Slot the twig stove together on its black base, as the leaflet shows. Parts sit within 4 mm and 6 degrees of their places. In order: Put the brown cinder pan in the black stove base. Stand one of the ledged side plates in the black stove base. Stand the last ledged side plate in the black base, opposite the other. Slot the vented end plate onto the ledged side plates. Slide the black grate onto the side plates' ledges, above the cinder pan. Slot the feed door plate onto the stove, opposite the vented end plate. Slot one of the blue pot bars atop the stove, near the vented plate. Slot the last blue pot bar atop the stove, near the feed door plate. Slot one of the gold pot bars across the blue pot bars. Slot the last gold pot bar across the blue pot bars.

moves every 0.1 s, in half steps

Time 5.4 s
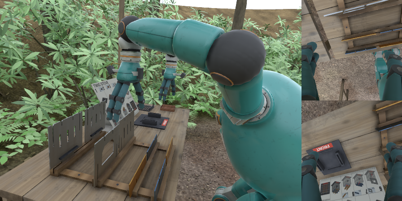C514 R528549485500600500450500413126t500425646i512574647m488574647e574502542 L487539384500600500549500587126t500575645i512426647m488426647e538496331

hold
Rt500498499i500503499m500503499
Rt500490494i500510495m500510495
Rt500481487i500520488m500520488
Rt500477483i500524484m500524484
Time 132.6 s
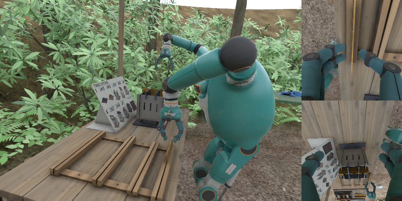C514 R527523606495598480597500475110t500436646i512564647m488563647e599483641 L528585432507600499403507525026t500522646i512479646m488479647e560494377

L499508498
hold
hold
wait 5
L501518502498500501500t500495500i500504500m500506500
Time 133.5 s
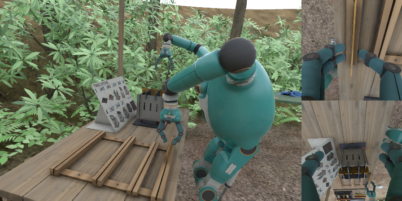C514 R527523606495598480597500475110t500436646i512564647m488563647e599483641 L528586432507600499403507525026t500522646i512479646m488479647e560494377

L501536502
L501542502t500495500i500504500m500506500
L500538500t500495500i500505500m500506500
L500524500t500495500m500506500
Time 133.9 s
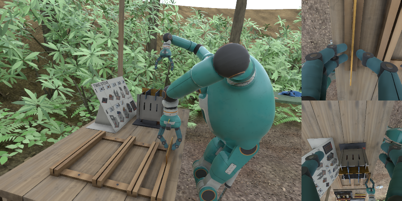C514 R527523606495598480597500475110t500436646i512564647m488563647e599483641 L528595432507600498403507525015t500516646i512484646m488486647e556498378

Lt500495500i500505500m500506500
Lt500495500i500505500m500506499
Lt500495500i500505500m500506499
Lt500495500i500505500m500505500
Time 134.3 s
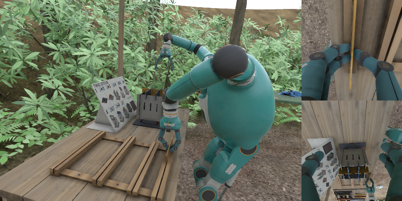C514 R527523606495598480597500475110t500436646i512564647m488563647e599483641 L528596432507600498403507525003t500510646i512489647m488492647e556499378

Lt500495500i500505500m500501500
Lt500500499i500505500m500500499
Lt500494497i500503498m500506497
Lt500485492i500510495m500514494
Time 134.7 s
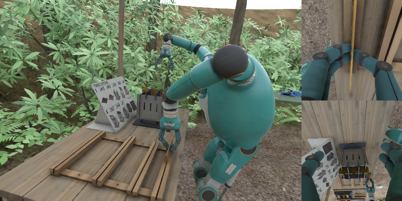C514 R527523606495598480597500475110t500436646i512564647m488563647e599483641 L528596432507600498403507525000t500509646i512492647m488493647e556499378

Lt500477487i500516491m500520490
Lt500475486i500518491m500521490
Lt500476486
L498496501
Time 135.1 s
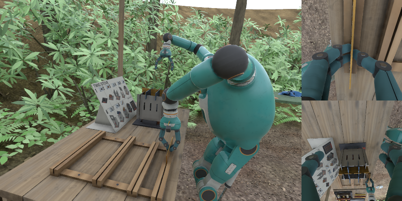C514 R527523606495598480597500475110t500436646i512564647m488563647e599483641 L528596432507600498403507525000t500507645i512493646m488493647e556499378

L498482501m500521489
L498466501
L498444507500502500500
L497428515500506500500
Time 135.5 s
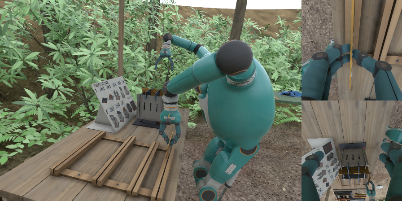C514 R527523606495598480597500475110t500436646i512564647m488563647e599483641 L528586433506600498404507526000t500507645i512493646m488493647e558496377

L494420528500512500500
L490422542500518500500e481472518
L486430555499526498500
L484438569499534498500
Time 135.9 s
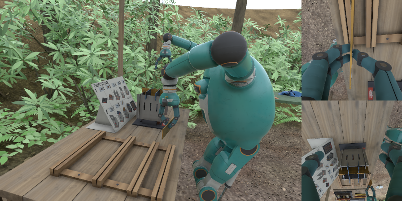C514 R527523606495598480597500475110t500436646i512564647m488563647e599484641 L526570443506600496409507541000t500507645i512493646m488493647e555490380

L483446581500538500500
L482454586500542500500
L479458589502544499500
L480456590502544499500e437482574
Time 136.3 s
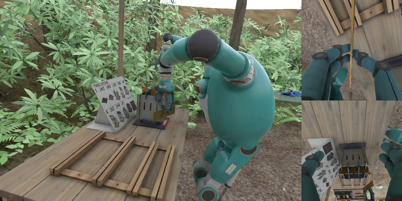C514 R527523606495598480597500475110t500436646i512564647m488563647e599483641 L522560462505600495427507568000t500507645i512493646m488493647e540488393

L481452588500546500500e445474575
L481448588500548500500
L481446585500548500500
L481446585500546500500
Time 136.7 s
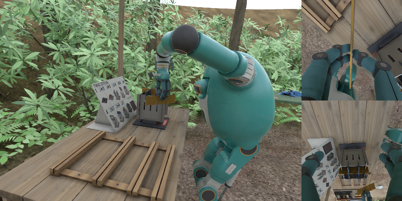C514 R527523606495598480597500475110t500436646i512564647m488563647e599484641 L518549481503600493456508589000t500507645i512493646m488493647e529484410

L482450586500546500500
L482456589500544500500
L479462592501542502500
L478466594501540502500e483486591
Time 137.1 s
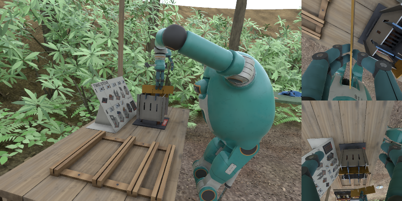C514 R527523606495598480597500475110t500436646i512564647m488563647e599484641 L513539501500600492488508599000t500507645i512493646m488493647e522481429

L480474593500536500500e489488591
L480480593500534500500
L481492588501530502500
L483498578501526502500
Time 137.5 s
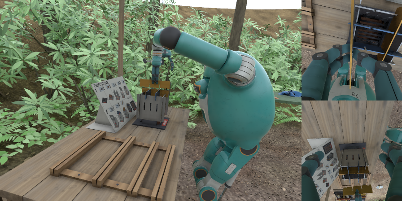C514 R527523606495598480597500475110t500436646i512564647m488563647e599483641 L509536521499600492512508599000t500507645i512493646m488493647e521480450

L486510560503520500500t500478487i500518490
L490518544503516500500
L494522525500510500500
L499520511
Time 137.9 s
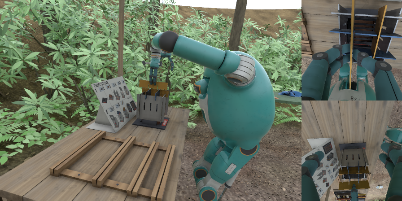C514 R527523606495598480597500475110t500436646i512564647m488563647e599483641 L508540529498600492523508597000t500507645i512493646m488494647e520483460

L500510503501500502500
L500502500
hold
hold
L502502499
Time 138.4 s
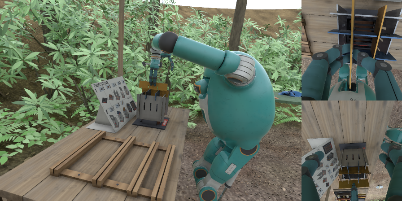C514 R527523606495598480597500475110t500436646i512564647m488563647e599483641 L508541530498600493522508597000t500507645i512493646m488494647e520484460

L503504497499502498500
L503508497
L503510497500502497500
L502510499
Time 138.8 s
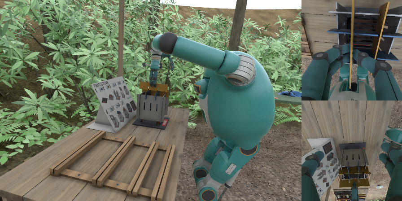C514 R527523606495598480597500475110t500436646i512564647m488563647e599483641 L508543529499600492524508597000t500507645i512493646m488494647e520485460

L500508500
L500508500
L500510500
L500510500
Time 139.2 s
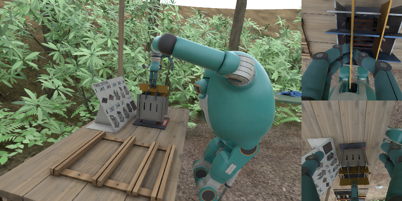C514 R527523606495598480597500475110t500436646i512564647m488563647e599483641 L508545529499600493524507597000t500507645i512493646m488494647e519486459

L503510500
L503508500
L500508500
L500510500
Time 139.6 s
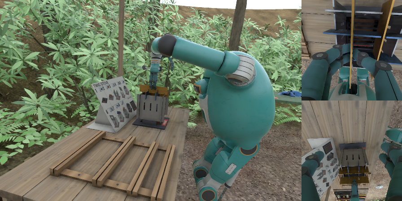C514 R527523606495598480597500475110t500436646i512564647m488563647e599483641 L508547529499600492524507597000t500507645i512493646m488494647e519487459

L500510500
L500508500
L500508500
L500510500
